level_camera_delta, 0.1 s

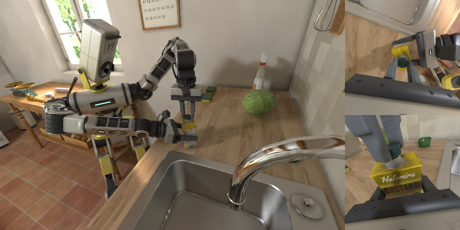R 45 400 530, 93 31 17, 18 0 -98, 73. L 33 313 528, 0 100 0, -95 0 31, 26. Camera 462, -5 50 86, 100 9 0

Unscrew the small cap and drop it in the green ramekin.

R500500500500500500497 L500495500500500500494
